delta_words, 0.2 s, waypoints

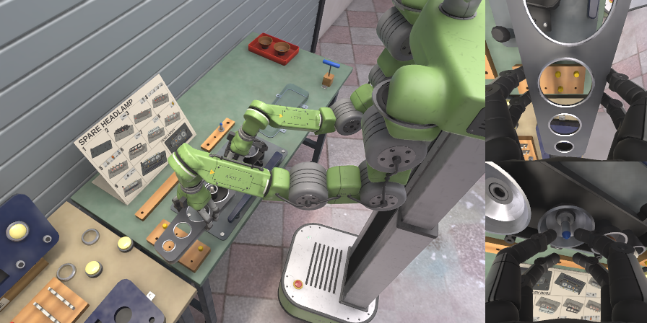R -41 1009 789, -38 93 2, -13 -3 -99, 21, tips 18 -19 147, 18 18 147, -18 16 146, -18 -17 147. L -133 935 526, 0 100 0, 83 0 -56, 91, tips 19 54 147, 18 -53 147, -18 -51 147, -18 52 146. Base. Camera 1094, 0 79 61, 100 0 0

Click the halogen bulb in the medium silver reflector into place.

R left 1 up 14 tipaway 0 close 1t501501500i500500500m500501500r500499500 L right 0 close 15t500468497i498548492m498545491r498457492 B500500500
